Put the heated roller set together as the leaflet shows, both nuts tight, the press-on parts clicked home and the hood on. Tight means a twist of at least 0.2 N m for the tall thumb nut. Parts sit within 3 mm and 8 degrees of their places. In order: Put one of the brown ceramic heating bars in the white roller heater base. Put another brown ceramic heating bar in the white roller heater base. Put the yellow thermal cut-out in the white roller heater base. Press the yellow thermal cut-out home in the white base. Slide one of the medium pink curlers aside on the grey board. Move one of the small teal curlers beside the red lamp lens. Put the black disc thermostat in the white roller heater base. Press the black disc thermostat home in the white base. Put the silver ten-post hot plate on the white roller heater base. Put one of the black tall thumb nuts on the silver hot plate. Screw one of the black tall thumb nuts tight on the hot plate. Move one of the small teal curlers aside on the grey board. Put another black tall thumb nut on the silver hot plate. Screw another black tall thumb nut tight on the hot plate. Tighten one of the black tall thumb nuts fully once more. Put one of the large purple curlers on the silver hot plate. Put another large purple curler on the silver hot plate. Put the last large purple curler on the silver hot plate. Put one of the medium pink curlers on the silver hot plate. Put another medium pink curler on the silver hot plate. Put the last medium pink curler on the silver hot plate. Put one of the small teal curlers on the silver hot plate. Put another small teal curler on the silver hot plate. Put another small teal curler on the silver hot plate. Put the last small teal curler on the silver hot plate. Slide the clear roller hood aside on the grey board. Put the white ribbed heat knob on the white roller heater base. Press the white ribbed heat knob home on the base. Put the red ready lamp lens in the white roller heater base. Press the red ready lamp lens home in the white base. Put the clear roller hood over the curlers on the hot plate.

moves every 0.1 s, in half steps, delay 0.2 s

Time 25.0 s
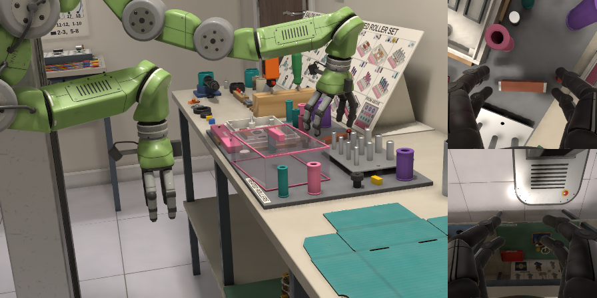C517 R463622541500600500478500598059t518462647i518537647m482538647r482463647e400554497 L562608629487598517580500560097t518556647i518444647m482444647r482556647e493549624

L498520501t500494500i500504500m500505500r500496500
L498512501i500504500m500505500
Li500505500m500504500r500496500
Lr500496500
Lt500503500i500501500r500499500
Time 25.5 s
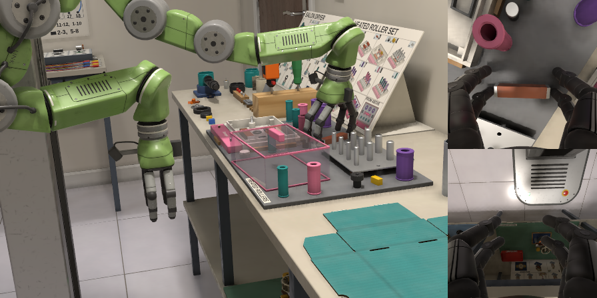C517 R463622541500600500478500598059t518462647i518537647m482538647r482463647e400554497 L562614629487598517580500560088t518551647i518447647m482448647r482553647e493550624

Lt500496500i500510500m500512500r500490500
L498496501t500487500i500522499m500524499r500478499
L498480501t500482499i500527497m500530497r500471497
L495460504500498500500t500504500i500491500m500499500r500498500
L483434507500488500500m500499500
L469418512500476500500i500481501
